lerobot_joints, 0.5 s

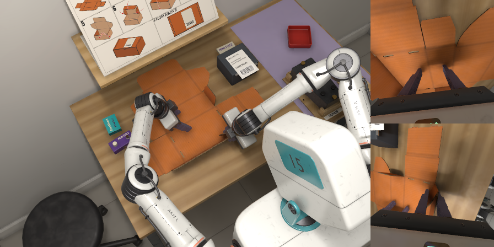R joints 113 20 -120 114 -99 62 4, 459 -66 33, 34 1 -94, -94 -2 -34, 23. L joints 97 14 -118 52 -44 61 -66, 606 45 19, 1 -43 -90, 100 1 0, 69. Torso joints 297. Base. Camera -44 313 1341, 43 -18 -89, -51 -86 -7
{"right_j1.pos": 113.4, "right_j2.pos": 20.4, "right_j3.pos": -120.2, "right_j4.pos": 113.8, "right_j5.pos": -99.4, "right_j6.pos": 61.8, "right_j7.pos": 3.9, "right_grip.pos": 18, "left_j1.pos": 96.6, "left_j2.pos": 13.9, "left_j3.pos": -118.1, "left_j4.pos": 51.8, "left_j5.pos": -43.7, "left_j6.pos": 61.3, "left_j7.pos": -65.9, "left_grip.pos": 54, "t1.pos": 296.9, "forward.pos": 0.0, "left.pos": 0.0, "turn_left.pos": 0.0}

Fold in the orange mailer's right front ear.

{"right_j1.pos": 122.4, "right_j2.pos": 24.4, "right_j3.pos": -113.2, "right_j4.pos": 117.1, "right_j5.pos": -87.3, "right_j6.pos": 68.0, "right_j7.pos": -0.8, "right_grip.pos": 18, "left_j1.pos": 95.2, "left_j2.pos": 13.7, "left_j3.pos": -118.8, "left_j4.pos": 52.2, "left_j5.pos": -44.4, "left_j6.pos": 59.6, "left_j7.pos": -65.8, "left_grip.pos": 54, "t1.pos": 297.5, "forward.pos": 0.0, "left.pos": 0.0, "turn_left.pos": 0.0}
